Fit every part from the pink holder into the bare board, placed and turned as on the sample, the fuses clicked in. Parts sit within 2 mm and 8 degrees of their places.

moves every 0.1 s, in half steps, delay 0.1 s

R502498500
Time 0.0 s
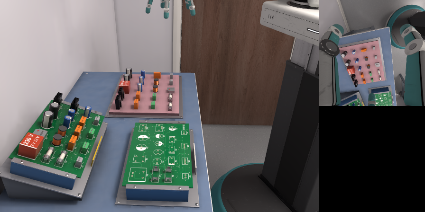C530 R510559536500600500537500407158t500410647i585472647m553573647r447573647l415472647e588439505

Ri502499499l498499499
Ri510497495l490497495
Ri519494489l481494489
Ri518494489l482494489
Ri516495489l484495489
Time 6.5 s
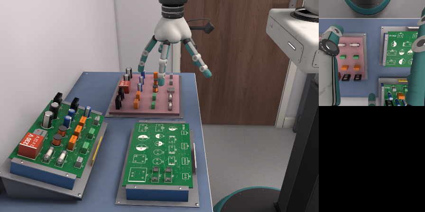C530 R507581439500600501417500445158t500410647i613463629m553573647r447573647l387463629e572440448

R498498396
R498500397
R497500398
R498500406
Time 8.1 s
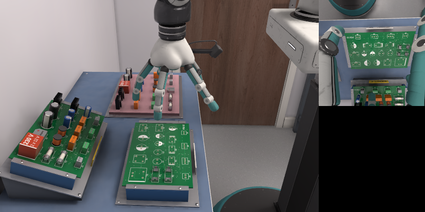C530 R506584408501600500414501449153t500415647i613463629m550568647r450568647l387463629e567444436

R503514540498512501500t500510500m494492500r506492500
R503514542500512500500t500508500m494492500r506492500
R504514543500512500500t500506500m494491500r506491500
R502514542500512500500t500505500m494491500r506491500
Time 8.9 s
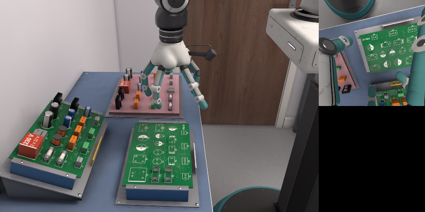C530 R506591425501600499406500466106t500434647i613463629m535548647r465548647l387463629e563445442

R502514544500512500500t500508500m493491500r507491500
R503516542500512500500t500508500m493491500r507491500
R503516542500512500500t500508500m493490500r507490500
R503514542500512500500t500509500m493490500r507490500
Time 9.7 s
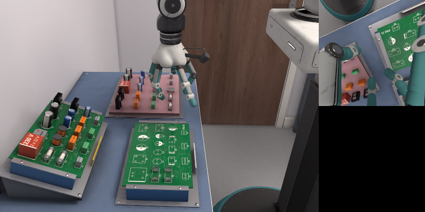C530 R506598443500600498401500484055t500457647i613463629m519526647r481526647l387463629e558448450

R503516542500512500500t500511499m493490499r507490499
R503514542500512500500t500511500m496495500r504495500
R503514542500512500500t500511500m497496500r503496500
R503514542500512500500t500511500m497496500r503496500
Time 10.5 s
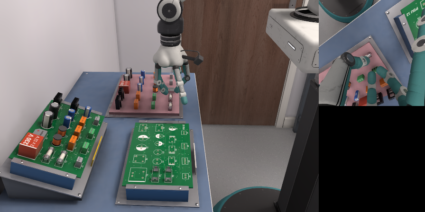C530 R507605460500600497400500501015t500482644i612463630m509512645r491512645l388464630e553452459

R501508525500508500500t500502500m499499499r501499499l500500499
R504504516t500507496i497501503m495494496r505494496l503501503
Rt500497502i501499499m502503502r498503502l498500499
Rt500497502m502502502r498502502l499500499
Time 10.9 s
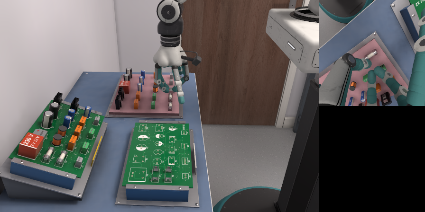C530 R507607463500600497400501505006t500488642i611464631m507508643r493508643l389464631e552453461

Rt500502500i498500501m498499499r502498499l502501502
R501502502t500499502i501500499m502503502r498503502l499499499
R501518502
R501534502l498499498
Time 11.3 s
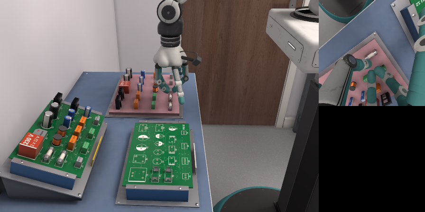C530 R507608463500600497400501505014t500484646i611464630m509512646r491512646l388463630e551454461

R501542502
R503540501
R503524501r500501500
R503508501
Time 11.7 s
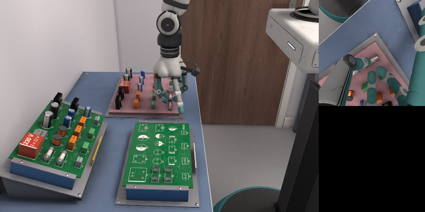C530 R507616463501600497400501505018t500483647i612464630m510514647r490514647l387463629e546458461

hold
hold
R503508501
R502518499
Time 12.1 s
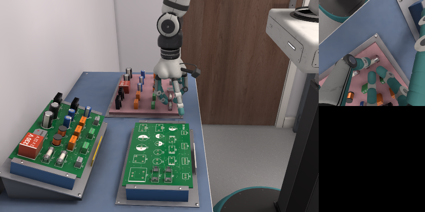C530 R507617463500600497400500505018t500483647i612464630m510514647r490514647l387463629e544460461

R500520500
R501516502
R503510503
hold
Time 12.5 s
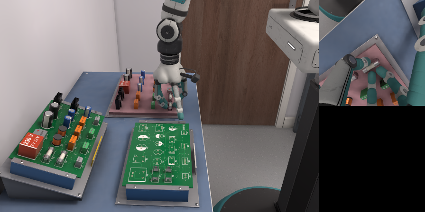C530 R507621463501600497400501504018t500483647i612464630m510514647r490514647l387463629e542463462

hold
Rt500502500m498498500r501498500
Rt500505500m497496500r503496500
Rt500506500m496496500r503496500
Rt500506500m499499500r503495500
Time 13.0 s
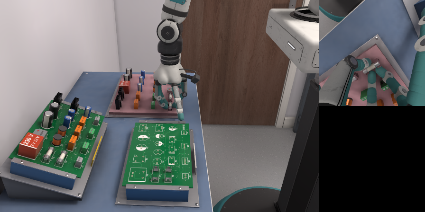C530 R507621463500600497400500505012t500487647i612464630m508512648r492512647l387463629e542463462

Rt500502499m499498499r501498499
Rt500505497i499500501m497495497r502496497l502501502
Rt500510493i495501505m494490494r505492494l506502505
Rt500514491i494502505m492487492r507489492
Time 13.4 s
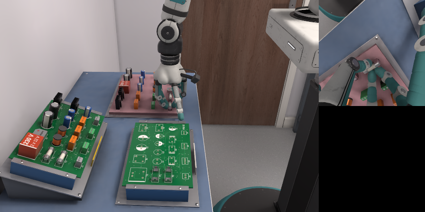C530 R507621463500600497400501504009t500488647i611464631m507511647r493511646l389464631e542463462

Ri494502505m493489493l506502505
Ri494502505r507490493l506502505
Ri494502505m494489493l506502505
Ri494502504l506502504
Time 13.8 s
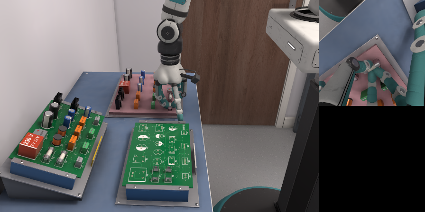C530 R507621463500600497400501504007t500489646i604466637m506510646r494510646l396466637e542463462

Ri494502504l506502504
R502494499i495501503l506502504
R502478499i494502504l507502504
R501460497501500502500l507502504
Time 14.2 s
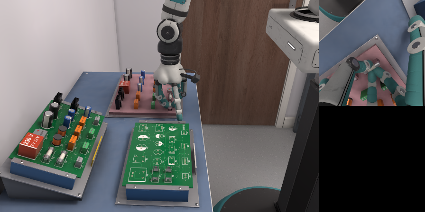C530 R507620463500600497400500505007t500489646i597468641m506510646r494510646l403468641e543461461

R501448474499500503500
R497444448499500503500m493490493l505502502
R491458422500500504500
R489476406500500506500
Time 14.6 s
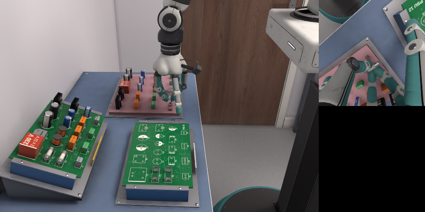C530 R505609453498600497400498505007t500489646i594470644m506510646r494510646l410471645e550454455

R488488399500500506500
R490492399500500504500
R490494399498500505500
R491494400498500507500
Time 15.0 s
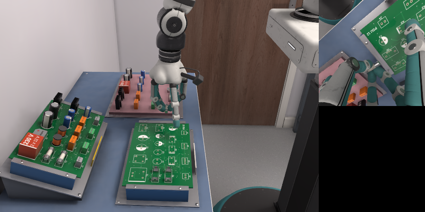C530 R503607430494600498400494505007t500489646i594470644m506510646r494510646l411471645e552454442

R489494401498500507500
R489494401
R491494400500500504500
R490494399498500507500
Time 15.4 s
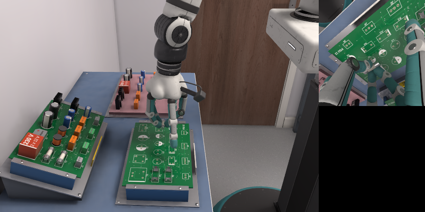C530 R500606408490599498401490505007t500489646i594470644m506510646r494510646l411471645e553456430

R490494399498500507500
R489496401498498507500
R490504403
R491514411500500504500
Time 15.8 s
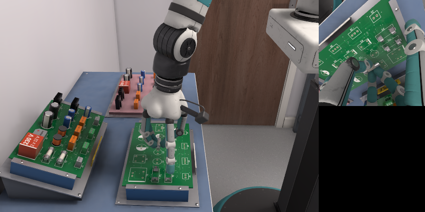C530 R497607386485599498401485504007t500489646i594470644m506510646r494510646l411471645e554460419

R494526436500500504500
R498532462
R499520486
R501504497
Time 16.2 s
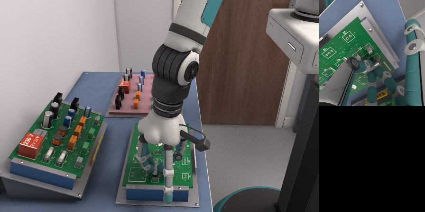C530 R496612375483599498401484504007t500489646i594470644m506510646r494510646l411471645e553466412

R503498503
hold
Rt500512493m492490492r507490493
hold
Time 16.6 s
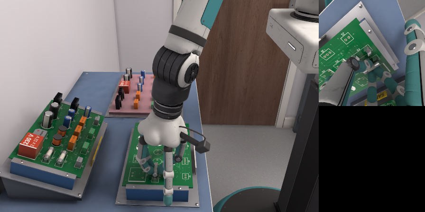C530 R496612375483599498401483504006t500489646i594470644m506510646r493510646l411471645e553466412

R501500504
R503502503498502501500
hold
hold
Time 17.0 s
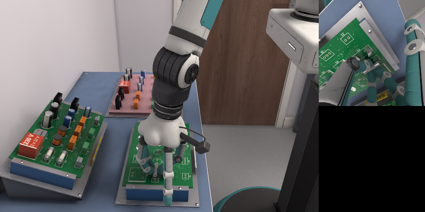C530 R496613376483599497402483505006t500489646i594470644m505510646r493509646l411471645e552467412

hold
R503498501501496502500
R502496499501494502500
hold
hold
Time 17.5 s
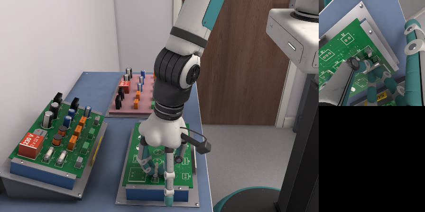C530 R496613375482598497402483503006t500489646i594470644m505510646r493509646l411471645e553466412

hold
R501498504500498500500
R501498504500496500500
hold
R503498501
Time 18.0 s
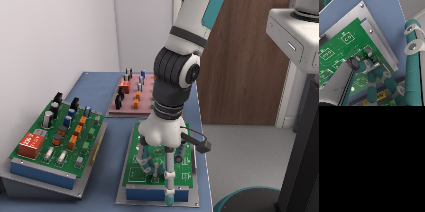C530 R496613375483598497402483501006t500489646i594470644m505510646r493509646l411471645e553466412

Rt500512493m493490493r509490493
hold
hold
hold
R503498501498498501500t500509495m495492495r506493495
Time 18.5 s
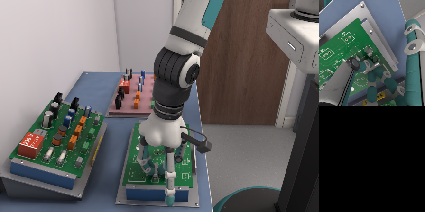C530 R496613375483598497402483501006t500489646i594470644m506509646r494509646l411471645e553466412

Rt500503498m498497498r502497498
Rt500499500m501500500r500501500
Rm500501500r500501500
Rm501501500r500501500
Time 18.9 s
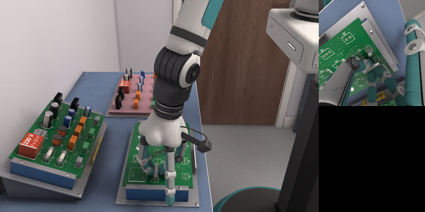C530 R496613375482598496402482500009t500487647i594470644m507510646r493510646l411471645e553466412

Rt500500499r499501499
Rt500497499i501500499m502502499r498502499l498499499
R501498504t500496500m502503500r498502500
Ri502499499l497499499
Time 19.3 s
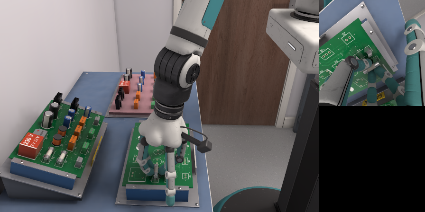C530 R496613375482598496402482500012t500486646i594470644m507511646r492511646l411471645e553466412

Ri510497493r499502500l489497494
Ri512496492m501501500r499501500l487496492
Ri514496490l487496492
Ri510497492m501500500r499501501l489496492
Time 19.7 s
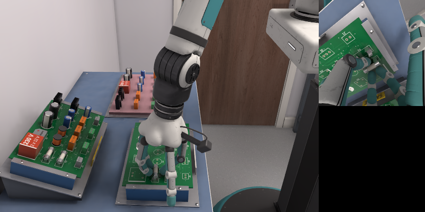C530 R496613375482598496402482500017t500483647i601467639m509514646r490513646l402468640e553466412

Ri506498495l491497493
Rl493498494
R503498501500502500500i503499497
R500500500500506500500i502499498
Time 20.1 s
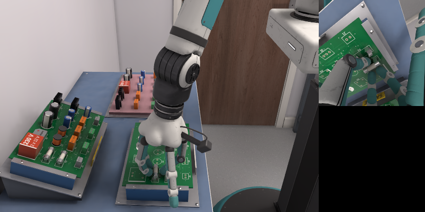C530 R496613375482598496402482500019t500483647i611464631m510514646r490514647l389464631e553466412

R498500501502508499500
R499500503502506499500
R501498502
hold
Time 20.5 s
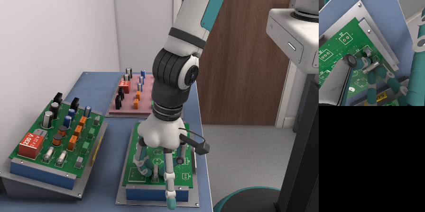C530 R496614375483599498402483505019t500483647i613463629m510514646r490514647l388464630e552467412

Rt500502500m499499500r501498500
Rt500505500m498496500r503496500
Rt500505500r503496500
Rt500505500m497496500r503495500
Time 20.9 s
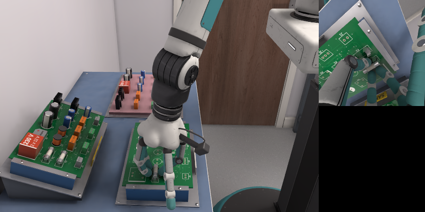C530 R496613375483598498402483505014t500486647i613463629m509512647r491512647l388464629e552467412

Rt500501500m497496500r504495500
Rm500500499r504495500
Rt500506496i499500501m497496497r503496496l501500501
Rt500512493i496501503m495493494r505493493l505501505
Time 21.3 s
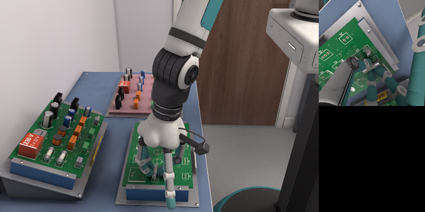C530 R496613375483598498402483505009t500487647i613463629m508510646r493509648l388464629e552467412

Rt500516491i493502506m492490493r507490491l506502505
Rl506502505
Ri494502505m494490494l506502505
Ri494502505l506502505
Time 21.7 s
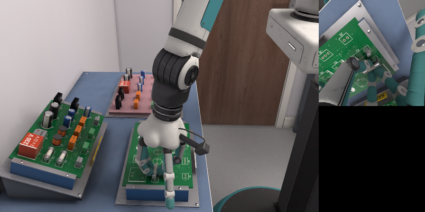C530 R496613375483598498402483505007t500489646i607465634m507510646r494509646l394466635e552467412

Rt500513492i494502505l506502504
Ri494502504r506489493l506502504
R503496503498496501500i496501503l505502503
R505494502496494501500l506502504
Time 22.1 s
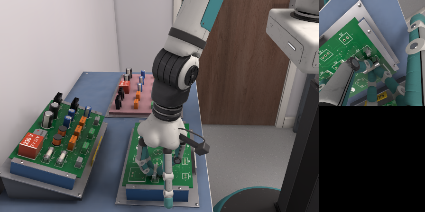C530 R496613375483598497402483504007t500489646i599468640m507510646r494509646l401468640e552467412

R505496502498496501500i498501501l506502503
Ri501500500
hold
Ri498501501l504501502
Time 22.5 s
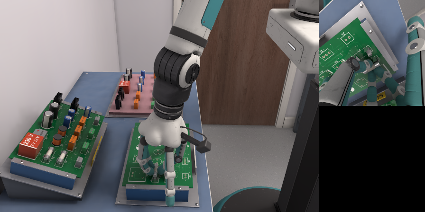C530 R496613375483598496402483502007t500489646i599468641m507510646r493509646l407470643e552466412

hold
hold
R503496503i497501502m495489493
hold
hold
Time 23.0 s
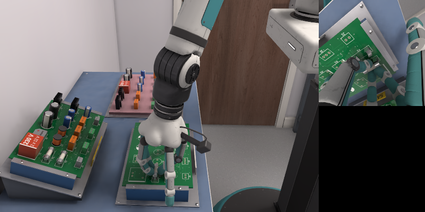C530 R496613375483598496402483502007t500489646i595469643m507510646r494509646l411471645e553466412

hold
R503498503
Rt500510494m496492495r504491494
Rt500503498m499497498r502497498
Rt500499500m500501500r500501500
hold
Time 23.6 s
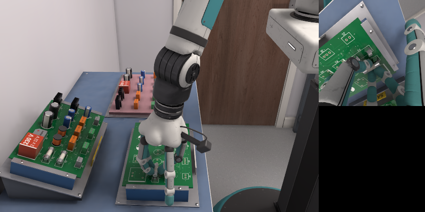C530 R496613376483598496402483502008t500488647i594470644m507510646r493510647l411471645e553466412

Rm501501500r499501500
Rt500500499
Rt500497500m502502500r498502500
Rt500496500m502503500r497503500
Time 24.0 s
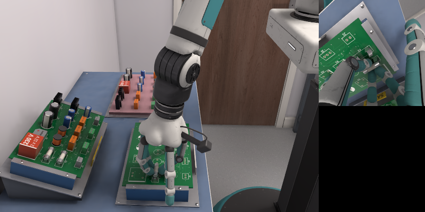C530 R496613376483598496402483502012t500487646i594470644m508512646r492511647l411471645e553466412

Ri501500499l498500499
Ri505498497m501501500l493498496
Ri511496493l487496492
Ri511496492l487496492
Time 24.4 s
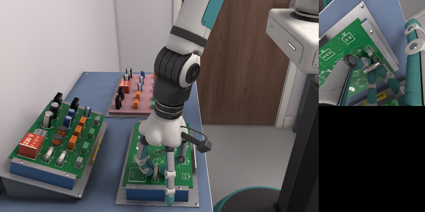C530 R496613376483598496402483502018t500483647i597469642m510514646r490514647l407470643e553466412

Ri508497494l487496491
Ri507498494l490497493
Ri508498493m501500500l492497493
Rl494498495
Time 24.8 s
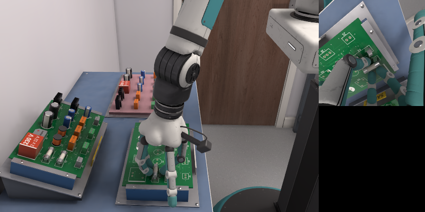C530 R496613376483598496402483502019t500483647i607465634m510514646r490514647l392465633e553466412

R503490501
R503482501499500498500
R507478502502502488500
R513480501505504479500
